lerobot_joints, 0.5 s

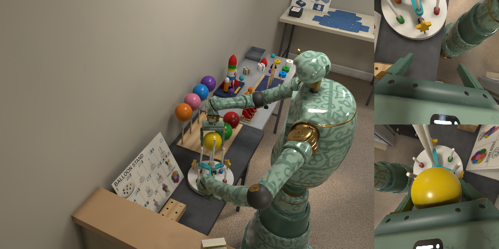R joints 53 11 -52 80 103 -109 -25, 459 9 202, -16 43 -89, 93 36 1, 98. L joints 65 70 -94 101 124 -63 -67, 362 304 142, -9 -48 -87, -98 18 0, 110. Torso joints 411. Base. Camera 161 1460 1497, 23 -75 -62, -95 -32 4
{"right_j1.pos": 52.6, "right_j2.pos": 11.3, "right_j3.pos": -52.3, "right_j4.pos": 79.7, "right_j5.pos": 102.8, "right_j6.pos": -109.3, "right_j7.pos": -24.7, "right_grip.pos": 89, "left_j1.pos": 65.2, "left_j2.pos": 70.1, "left_j3.pos": -93.7, "left_j4.pos": 100.5, "left_j5.pos": 124.2, "left_j6.pos": -63.5, "left_j7.pos": -66.7, "left_grip.pos": 100, "t1.pos": 411.2, "forward.pos": 0.0, "left.pos": 0.0, "turn_left.pos": 0.0}

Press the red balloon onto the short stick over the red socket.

{"right_j1.pos": 52.9, "right_j2.pos": 11.4, "right_j3.pos": -52.7, "right_j4.pos": 80.0, "right_j5.pos": 102.9, "right_j6.pos": -109.8, "right_j7.pos": -23.9, "right_grip.pos": 100, "left_j1.pos": 65.3, "left_j2.pos": 70.2, "left_j3.pos": -93.6, "left_j4.pos": 100.6, "left_j5.pos": 124.2, "left_j6.pos": -63.6, "left_j7.pos": -66.6, "left_grip.pos": 100, "t1.pos": 411.1, "forward.pos": -0.1, "left.pos": 0.1, "turn_left.pos": 0.0}
